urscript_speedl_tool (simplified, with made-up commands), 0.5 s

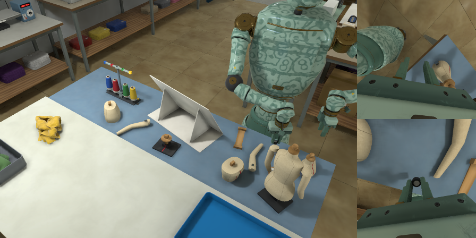R 512 1069 1042, 0 100 -1, -100 0 5, 22. L 736 1003 1046, 0 100 0, -9 0 -100, 37. Base. Camera 1135, 0 66 75, 100 0 0

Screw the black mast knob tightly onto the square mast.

right: speedl(in_tool([-0.130, 0.145, -0.115, 0.00, 0.01, -0.27]), a=5)
right: rq_move(254)
left: speedl(in_tool([0.000, 0.000, 0.000, 0.00, 0.00, 0.00]), a=5)
left: rq_move(170)
set_base([0.000, 0.000, 0.000])
